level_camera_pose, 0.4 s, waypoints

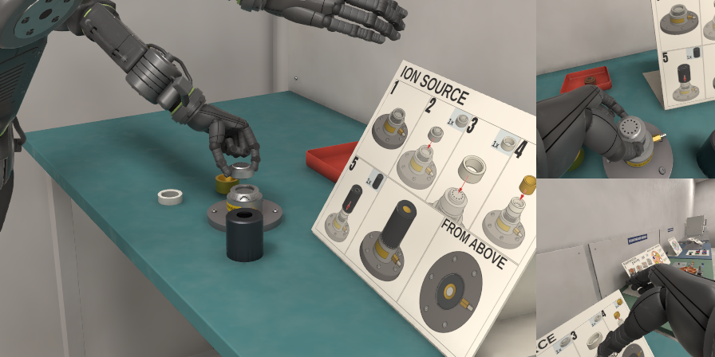R 108 188 967, 67 58 45, 68 -24 -70, 81, tips 13 -10 103, 18 89 104, 3 90 105, -11 90 102, -24 88 86. L -44 488 1292, 29 83 -47, -85 0 -52, 23, tips 13 -14 104, 12 -63 105, 5 -38 53, -8 -35 47, -19 -36 43. Base. Camera 575, 0 37 93, 100 0 0
R527547492567558545568476430081t500500500i500500500m500500500r500500500l500500500 L489622573529583453415500448023t500500500i500500500m500500500r500500500l500500500 B500500500

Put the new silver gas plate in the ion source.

R527547492567558546568476430081 L490625572529583452414500449009t501481496i502519496l500501501
